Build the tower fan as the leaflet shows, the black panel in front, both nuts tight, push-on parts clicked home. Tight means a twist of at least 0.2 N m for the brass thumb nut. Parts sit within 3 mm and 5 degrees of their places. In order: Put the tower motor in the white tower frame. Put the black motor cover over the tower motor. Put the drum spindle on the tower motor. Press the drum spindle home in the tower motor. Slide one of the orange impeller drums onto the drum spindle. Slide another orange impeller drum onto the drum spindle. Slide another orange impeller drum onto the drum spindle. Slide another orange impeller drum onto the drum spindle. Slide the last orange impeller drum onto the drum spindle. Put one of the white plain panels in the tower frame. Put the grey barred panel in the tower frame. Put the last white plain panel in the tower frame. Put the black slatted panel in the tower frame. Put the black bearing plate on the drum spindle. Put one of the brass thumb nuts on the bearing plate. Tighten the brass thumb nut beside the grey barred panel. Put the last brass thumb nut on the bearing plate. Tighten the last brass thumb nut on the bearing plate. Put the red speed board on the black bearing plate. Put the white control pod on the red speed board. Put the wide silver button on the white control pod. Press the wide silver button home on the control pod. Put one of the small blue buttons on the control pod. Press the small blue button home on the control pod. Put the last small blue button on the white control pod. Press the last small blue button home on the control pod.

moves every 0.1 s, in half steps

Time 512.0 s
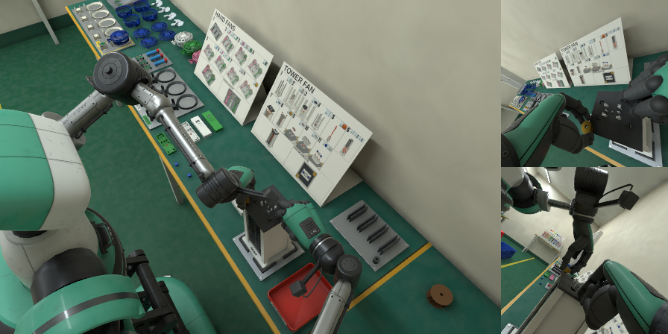C552 R508687355461570559462429559000t521544580i517546624m506543575r490540566l478539559e492663246 L487684366500600500473500404020t515472625i524437625m507436626r490460566l479460559e424616402

L501498498502548501500t500500499i500505500m500501499
R501512498 L501498498500570500500e464488545
L501500498500586500500t500492498i499502499m499504498
L502498501500594500500t500487497i498504498m499508498r500500497l500500498
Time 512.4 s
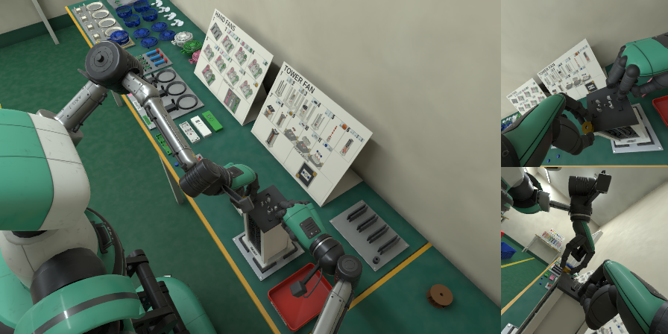C552 R508686355461570560462429559000t521544580i517546624m506543575r490540566l478539559e492663246 L487683366500600500431500427018t516471624i524440626m506437625r490460566l479460559e417614412

L503498502500596500500t501484496i498505498m499510497e443520573
L505498503500596500500t500485496i499506498m500509497r500500497l500500497
L507496504500596500500t499485496r500500497
L508496505500596500500t498485496m500507497l501499498e458540551
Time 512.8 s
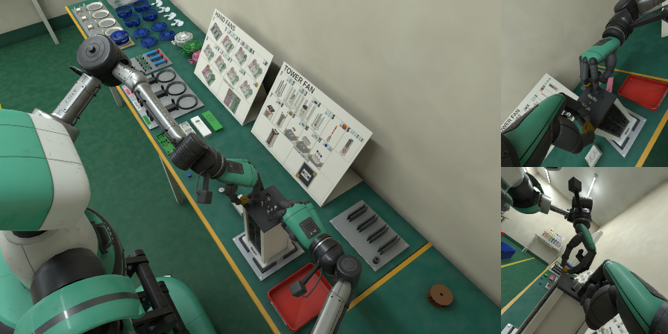C552 R508686355461570560462429559000t521544580i517546624m506543575r490540566l478539559e492663246 L487683366499600500400500491016t517470624i524440625m506439626r490460562l479460556e406621426

L509498504500594500500t497485496r500500497l501499498
L508498503500592500500
R503512499 L506498502498592499500i499504498r500499497l500500498
L504500500497594501500
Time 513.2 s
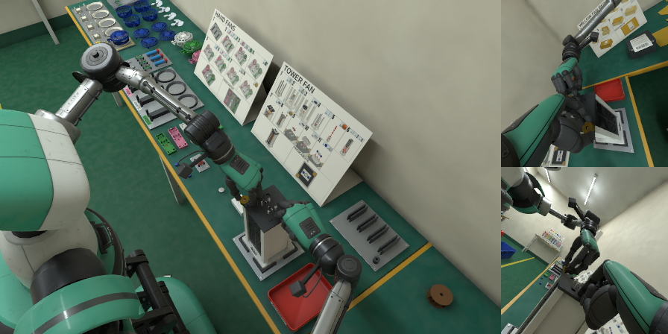C552 R508686355461570560462429559000t521544580i518546624m506543575r490540566l478539559e492663246 L487683365500600501418499557016t517471625i524441625m506440625r490459559l479459554e403631433

R501512498 L503500499499596502500t496484495r500499498l500500498
L501500498499596502500e544550480
L501500498499596502500
L503500499499596502500t496486496i499505499r499499499l500499499
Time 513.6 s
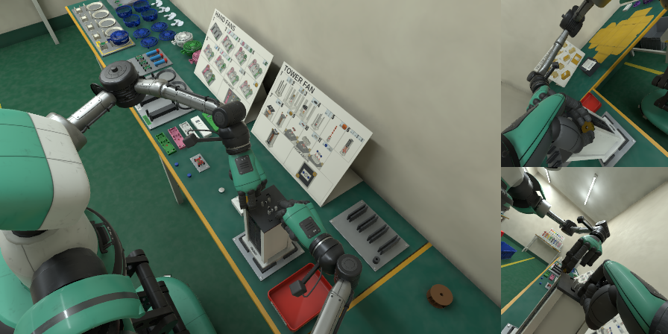C552 R508686355461570559461429559000t521544580i518545623m506543575r490540566l478539559e492663246 L486683366501600501475499597016t517470624i524440625m506438626r490459557l479459552e411642429

L502500501498598503500e566518442
L502502501498598503500
L503502502501594503500
L505504503501580503500
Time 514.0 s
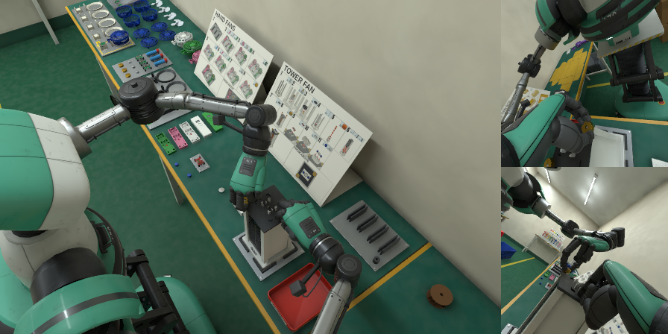C552 R508686355461570559461429559000t521544580i518545623m506543575r490540566l478539559e492663246 L486683366501600500544500590016t516469624i524439625m506437626r490458556l478458551e425645416

L505504503501560503500e539492444
L503504502502532501500t496487496i499506498m500510496r500499499
L504504500502510501500
L504504500
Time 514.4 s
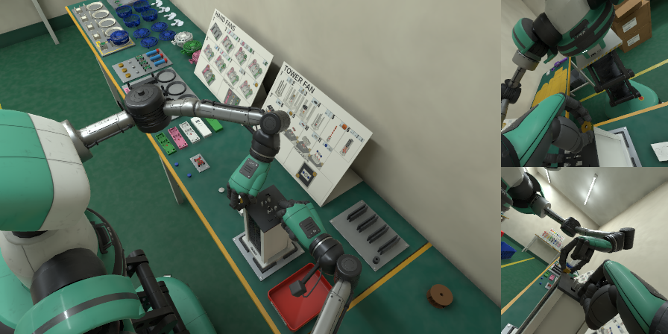C552 R508686355461570560461429559000t521544580i518545623m506543575r490540566l478539559e492663246 L487683367501600499567500574016t515469624i524439625m506437626r490457556l478458551e430644409

hold
Lt497491498i499504499m500507498
L503504499502494504500t499497499i500501499m500502499
L501504498502484504500t500501500i500499500m500499500
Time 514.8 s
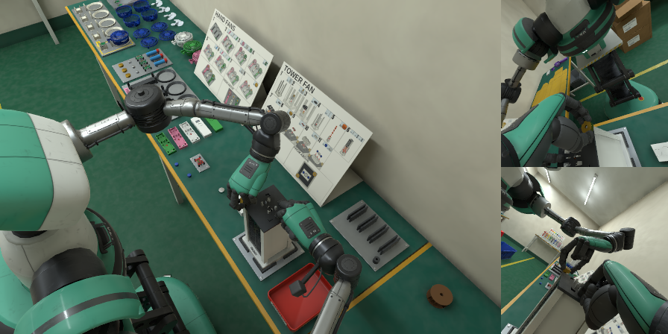C552 R508686355461570560461429559000t521544580i518545624m506543575r490540566l478539559e492663246 L487683367500600500566500575017t515469624i524439625m506436626r490457556l478458551e430644409

L501504498501466503500t500501500i500498500m500499500
L499502497502446501500t500502500i500498500m500498500
L500498496500422500500t500502500i500497500m500498500e449498565
L499496494500402500500t500504499i500495500m500496499r500501502l500501501
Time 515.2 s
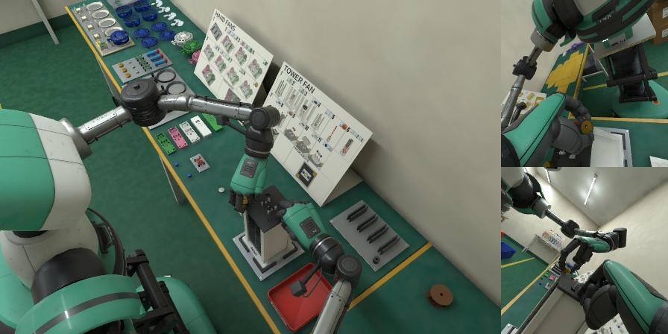C552 R508686355461570560462429559000t521544580i518545624m506543575r490540566l478539559e492663246 L487684366499600501533499595022t514472625i524436625m506434626r490457556l478458551e423645418

L499496494497394501500t501504499m500497499r500502504l500501504
L499498494497394501500t501503500r500501503l500501503e428476560
L500498496498394499500t500500501r500501506l501501505
L502498497498394499500m500501500
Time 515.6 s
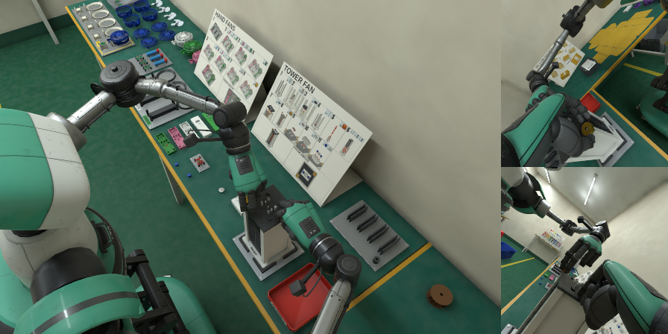C552 R508686355461570559462429559000t521544580i518545624m506543575r490540566l478539559e492663246 L486683365499600501456499590029t515476624i524432625m506431625r490459560l478460555e408640431

L504500500498398499500t500499500r500500504l501501504e454436516
L508500503498404499500r500500502l500500502
L509500504498406499500r500500502
L509498504498408499500l500500501
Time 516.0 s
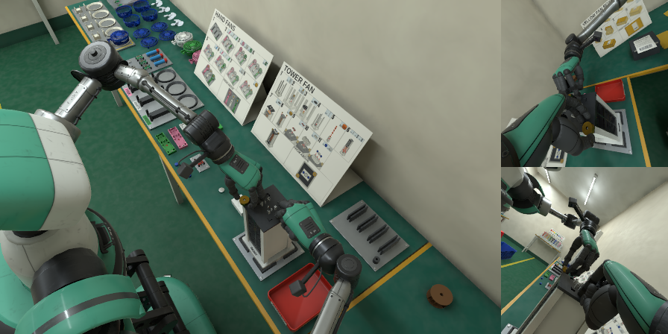C552 R508686355461570559462429559000t521544580i518545624m506543575r490540566l478539559e492663246 L487683366499600499408500538028t515475624i524432625m506432625r490459565l478461559e402627431

L505498503500404500500
L503498499500398500500e535442446
L501500498501394498500
L498502496503392499500
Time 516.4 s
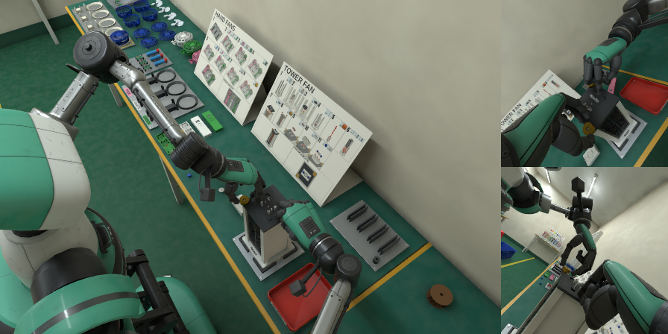C552 R508686355461570559461429559000t521544580i518545624m506543575r490540566l478539559e492663246 L487683366501600497406500466028t515475624i524432625m506432625r490459566l478461560e408616422

L498504496502392501500e563474417
L499502497502392501500
L501502498502402501500
L503504499501420503500e543506437
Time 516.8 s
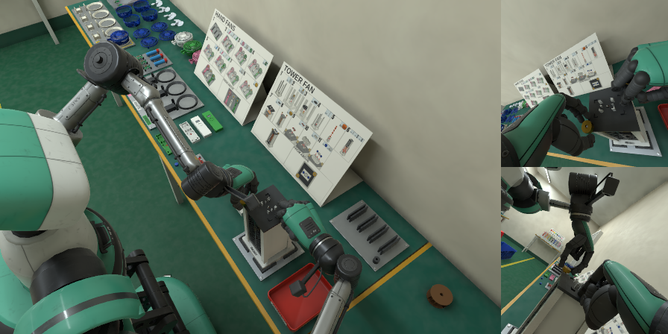C552 R508686355461570559462429559000t521544580i518545624m506543575r490540566l478539559e492663246 L487684366502600499456500410028t515475624i524432625m506432625r490459566l478461560e421613406

L502504501501446503500
L502502501502474501500
hold
hold
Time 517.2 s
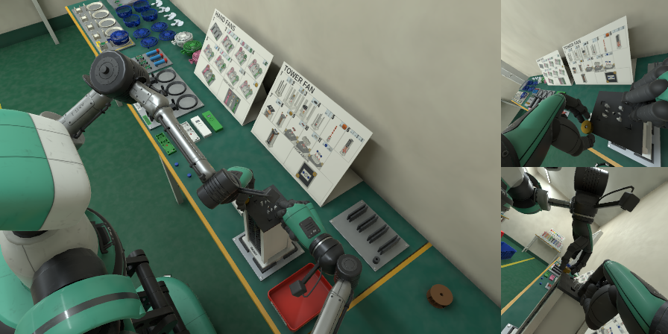C552 R508686355461570559461429559000t521544580i518546624m506543575r490540566l478539559e492663246 L487684366502600500480500402028t515475624i524432625m506432625r490459566l478461560e424614400

L501500498502508504500t500497500i500502500m500503500
L503500499501516506500t500495500i500504500m500505500
L501500498500528504500t500495500i500504500m500505500
L499500497501542503500t500496500i500504500m500505500
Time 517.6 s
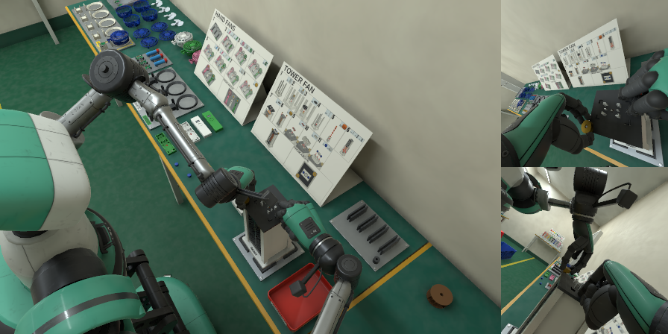C552 R508686355461570560462429559000t521544580i518546624m506543575r490540566l478539559e492663246 L487684366499600500468500405021t515471624i524435625m506436625r490459566l478461560e423614402

L501498498500566500500t500496500i500502500m501500500
L501498498500586500500t500497499m500502499e454494561
L502498501500594500500t500492498i499504499m500504498r500500498l501500498
L502498504500594500500t501487496i498507498m499507497r500500497
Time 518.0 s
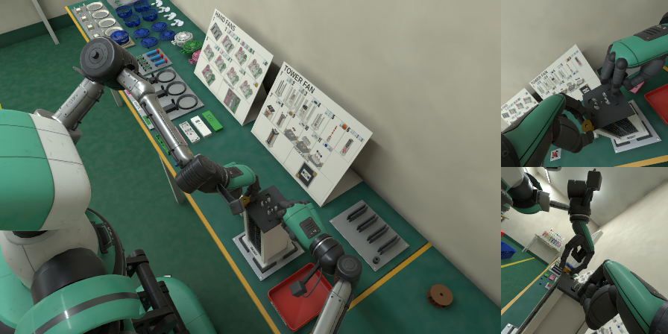C552 R508686355461570560462429559000t521544580i518545623m506543575r490540566l478539559e492663246 L486684366499600501421500438018t515469624i524436626m506437625r490459565l479461559e415613414

L505496503500594500500r500500497l501500497e445524571
L507496504500596500500t500486496i499508498m500507498r500500497
L509496504500596500500r500500497l501500498e458538554
L509496504500596500500r500500497l501500498e468546546
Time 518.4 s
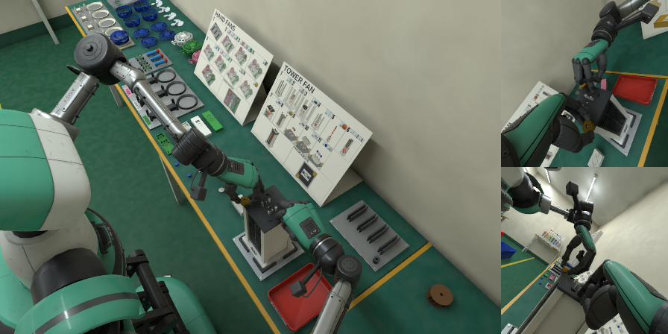C552 R508686355461570560462429559000t521544580i518545623m506543575r490540566l478539559e492663246 L487684366499600502400499505016t516470624i524438625m506439625r490459561l479461556e404620427

L506496502498594499500i499506498r500500497l500500498e483552534
L504498500498592499500
L501498498498592499500t498485495r500499497l500500498
L499498497499594502500
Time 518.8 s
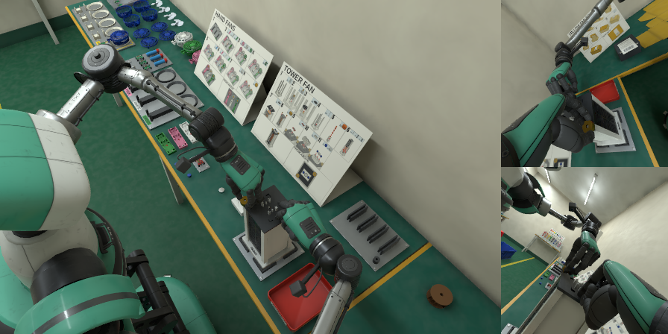C552 R508686355461570560462429559000t521544580i518544623m506543575r490540566l478539559e492663246 L487684366501600502427499568016t516469624i524437625m506439625r490459558l479461553e403633433

R501512498 L498498496499596502500
L498498496498598503500t499486496m500506497r500499499l500499499e552544471
L497500498498598503500
L498500499499598502500
